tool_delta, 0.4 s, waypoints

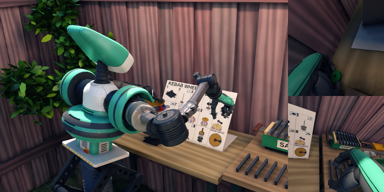R 306 586 1254, -7 99 16, 92 1 38, 34, tips 15 22 124, 24 71 126, 6 71 126, -10 40 66, -22 39 59. L 82 891 1942, 0 100 0, -98 0 -21, 16, tips 17 -24 107, 18 -66 108, 6 -44 74, -10 -40 66, -21 -39 60. Base. Camera 888, -2 36 93, 100 5 0

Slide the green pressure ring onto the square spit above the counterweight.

R500500500500500500499t500501500r500500499l501501499 L500500500499501501485t500494498i501506497m500500496r500500496l500500497 B500500500
